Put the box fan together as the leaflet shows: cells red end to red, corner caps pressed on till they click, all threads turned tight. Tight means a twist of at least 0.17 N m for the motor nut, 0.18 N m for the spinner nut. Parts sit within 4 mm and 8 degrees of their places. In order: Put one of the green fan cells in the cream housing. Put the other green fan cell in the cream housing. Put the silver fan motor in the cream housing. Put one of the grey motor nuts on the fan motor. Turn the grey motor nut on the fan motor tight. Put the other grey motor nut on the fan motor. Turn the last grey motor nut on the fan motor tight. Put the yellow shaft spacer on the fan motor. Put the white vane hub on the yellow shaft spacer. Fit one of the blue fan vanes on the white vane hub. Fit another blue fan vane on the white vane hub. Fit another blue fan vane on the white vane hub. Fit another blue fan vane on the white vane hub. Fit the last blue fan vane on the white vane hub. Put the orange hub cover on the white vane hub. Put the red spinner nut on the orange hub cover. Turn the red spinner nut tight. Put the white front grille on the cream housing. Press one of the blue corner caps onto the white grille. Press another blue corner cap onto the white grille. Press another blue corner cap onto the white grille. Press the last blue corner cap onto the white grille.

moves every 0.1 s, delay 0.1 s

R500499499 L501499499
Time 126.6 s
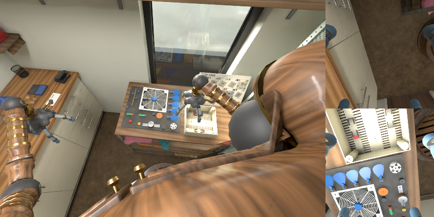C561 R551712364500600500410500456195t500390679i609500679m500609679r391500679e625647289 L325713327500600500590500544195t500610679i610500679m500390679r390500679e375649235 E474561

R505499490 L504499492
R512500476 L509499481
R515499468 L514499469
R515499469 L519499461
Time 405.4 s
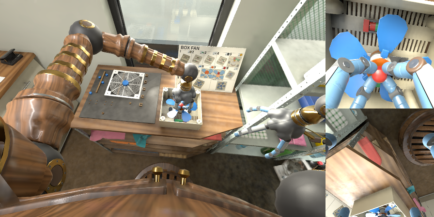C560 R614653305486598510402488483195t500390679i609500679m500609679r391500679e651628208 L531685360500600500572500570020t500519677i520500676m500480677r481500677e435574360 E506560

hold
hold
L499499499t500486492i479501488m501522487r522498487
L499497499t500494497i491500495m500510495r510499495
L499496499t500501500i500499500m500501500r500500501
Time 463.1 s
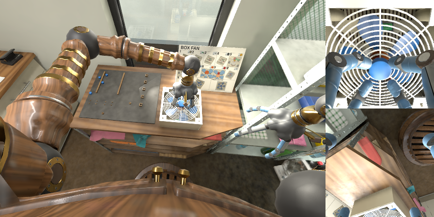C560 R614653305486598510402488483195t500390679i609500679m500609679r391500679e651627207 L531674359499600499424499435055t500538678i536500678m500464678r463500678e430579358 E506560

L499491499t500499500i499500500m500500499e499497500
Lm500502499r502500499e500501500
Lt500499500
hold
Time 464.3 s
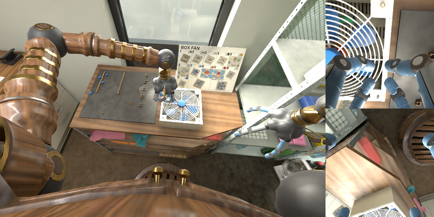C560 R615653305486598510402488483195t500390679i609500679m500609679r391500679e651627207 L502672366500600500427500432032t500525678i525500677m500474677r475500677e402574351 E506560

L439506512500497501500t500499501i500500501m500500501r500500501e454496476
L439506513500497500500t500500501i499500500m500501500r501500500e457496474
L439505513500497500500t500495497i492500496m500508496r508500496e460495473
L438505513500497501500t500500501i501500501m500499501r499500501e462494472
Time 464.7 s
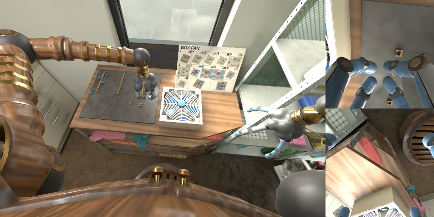C560 R615653305486598510402488483195t500390679i609500679m500609679r391500679e651628207 L475675371501600500430500429027t500524678i522500677m500477677r478500677e380572340 E506560

L439506513500497501500t500497499i497500499m500503499r503500499e466497472
L439506512500497500500t500495498i494500497m500506497r506500497e468496471
L439506512500497500500t500503502i506500503m500495503r495500503e472497472
L440505513r492500504e475497473
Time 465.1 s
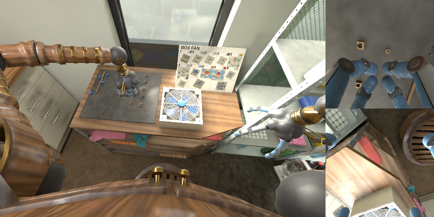C560 R615653305486598510402488483195t500390679i609500679m500609679r391500679e652627207 L447678377501600499433500426017t500519676i516500675m500483675r483500675e364570326 E506560

L440505513501498501500t500506503e478499474
L439505512501497501500e481499476
L439505512500496500500e483500477
L440505513500497500500e486500480
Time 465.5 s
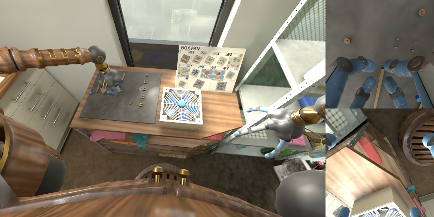C560 R615653305486598510402488483195t500390679i609500679m500609679r391500679e652628207 L420681383500600500436500423029t500525679i524500679m500476679r476500678e353569314 E506560

L440505513501497501500e489502483
L440505513501497501500e491505485
L441505512500497500500e493505488
L443505512500497500500e495506491
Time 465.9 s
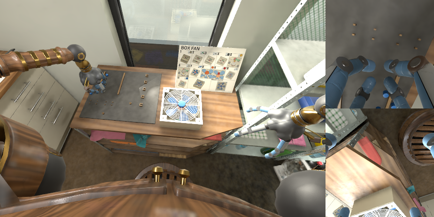C560 R615653305486599510402488483195t500390679i609500679m500609679r391500679e652628207 L393684389501600500440500420030t500525679i524500679m500476679r476500679e348571305 E506560

L453507509501498501500e497508494
L470511506501498501500e500509498
L484510502
L495504500
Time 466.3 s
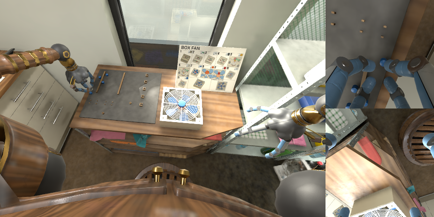C560 R615653305486599510402488483195t500390679i609500679m500609679r391500679e652627207 L373687393501600500443501418030t500525679i524500679m500476679r476500679e346574302 E506560

hold
hold
L501499499
hold
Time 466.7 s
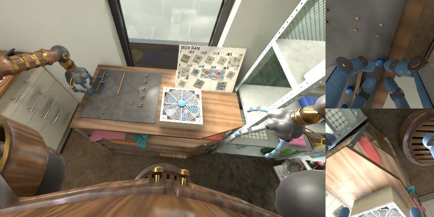C560 R615653305486599510402488483195t500390679i609500679m500609679r391500679e652627207 L371688394501600500443500418030t500525679i524500679m500476679r476500679e346574302 E506560

L500501499
L500510499
L501518499
L501519500
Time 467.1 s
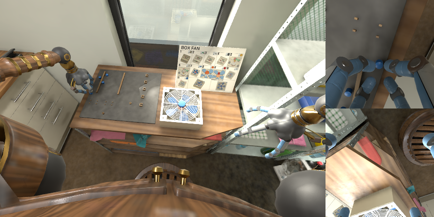C560 R615653305486599510402488483195t500390679i609500679m500609679r391500679e652627208 L371692394501600500443500418030t500525679i524500679m500476679r476500679e347576302 E506560

L500516500
L500512499
L500508498
L501504498
